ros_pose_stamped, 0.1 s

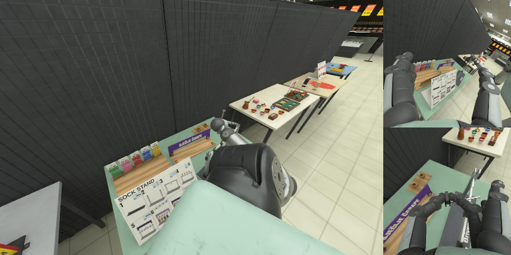R 262 -800 329, 9 -81 -58, -99 -14 5, 0, tips 0 -10 144, 23 89 140, 0 8 146, -23 80 144. L 454 157 598, 29 -95 -7, -88 -30 37, 126, tips 0 76 145, 23 -74 147, 0 -74 147, -23 -74 147. Base. Head -60 40. Camera 95 -75 892, 38 -67 -64, -87 -50 0
right_pose: {position: {x: 0.2620, y: -0.7999, z: 0.3292}, orientation: {x: 0.680, y: -0.572, z: 0.331, w: 0.317}}
right_gripper: {position: 0.0004}
right_thumb: {thumb_x: 0.0000, thumb_y: -0.0102, thumb_z: 0.1444}
right_index: {index_x: 0.0230, index_y: 0.0894, index_z: 0.1398}
right_middle: {middle_x: 0.0000, middle_y: 0.0078, middle_z: 0.1462}
right_ring: {ring_x: -0.0230, ring_y: 0.0802, ring_z: 0.1444}
left_pose: {position: {x: 0.4538, y: 0.1565, z: 0.5980}, orientation: {x: 0.661, y: -0.315, z: 0.460, w: 0.503}}
left_gripper: {position: 0.1261}
left_thumb: {thumb_x: 0.0000, thumb_y: 0.0757, thumb_z: 0.1449}
left_index: {index_x: 0.0230, index_y: -0.0741, index_z: 0.1465}
left_middle: {middle_x: 0.0000, middle_y: -0.0741, middle_z: 0.1465}
left_ring: {ring_x: -0.0230, ring_y: -0.0741, ring_z: 0.1465}
base: {forward: 0.0000, left: 0.0000, turn_left: 0.000}
head: {pan: -1.048, tilt: 0.691}

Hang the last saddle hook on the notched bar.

right_pose: {position: {x: 0.2330, y: -0.8287, z: 0.3282}, orientation: {x: 0.631, y: -0.625, z: 0.302, w: 0.347}}
right_gripper: {position: 0.0000}
right_thumb: {thumb_x: 0.0000, thumb_y: 0.0007, thumb_z: 0.1392}
right_index: {index_x: 0.0230, index_y: 0.0896, index_z: 0.1398}
right_middle: {middle_x: 0.0000, middle_y: -0.0108, middle_z: 0.1372}
right_ring: {ring_x: -0.0230, ring_y: 0.0799, ring_z: 0.1445}
left_pose: {position: {x: 0.4541, y: 0.1565, z: 0.5977}, orientation: {x: 0.660, y: -0.314, z: 0.460, w: 0.503}}
head: {pan: -1.046, tilt: 0.691}
